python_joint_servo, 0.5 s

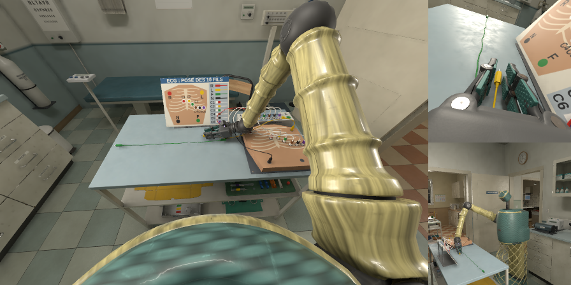R joints 120 8 2 103 90 -62 18, 766 -61 850, 23 90 -36, 97 -25 0, 21. Torso joints 604. Base. Head -8 47. Camera 128 -12 1452, 68 -9 -73, -14 -99 0
arm.servo_j([2.100, 0.144, 0.034, 1.800, 1.568, -1.075, 0.316])
arm.gripper.move(0.021)
torso.move(0.604)
base.move(0.000, 0.000, 0.000)
head.move(-0.137, 0.819)

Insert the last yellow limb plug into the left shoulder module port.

arm.servo_j([2.098, 0.144, 0.036, 1.801, 1.574, -1.071, 0.313])
arm.gripper.move(0.000)
